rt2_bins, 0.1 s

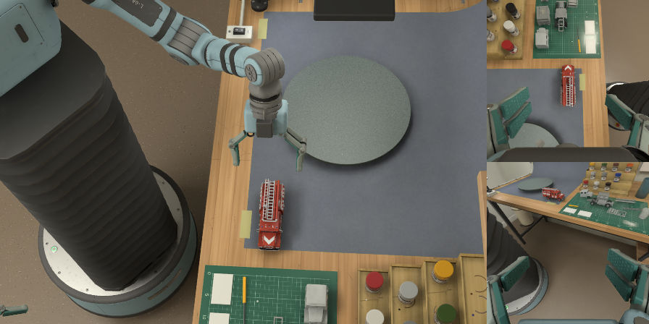R 418 -311 904, 28 76 -59, 92 -38 -5, 120. L 502 268 970, 28 -32 -91, -75 -66 0, 119. Camera 1015 -141 2210, -39 27 -88, 69 72 -9

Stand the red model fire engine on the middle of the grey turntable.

0 128 128 128 128 128 128 0 128 127 123 128 128 128 64
